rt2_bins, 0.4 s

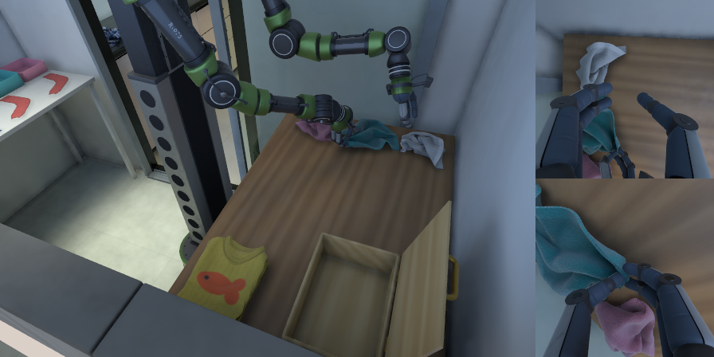R 443 228 40, 12 25 -96, -41 -87 -28, 0, tips 0 -6 142, 12 6 144, -12 5 144. L 642 227 190, 37 10 -92, 8 -99 -8, 34, tips 0 26 146, 12 -25 147, -12 -25 147. Base. Camera 712 -747 813, -39 61 -69, 87 48 -7

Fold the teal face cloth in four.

0 118 103 131 120 129 156 255 128 128 128 128 128 128 128 128 128 125 126 123 157 124 86 186 128 128 128 128 128 128 128 128 128 128 128 128
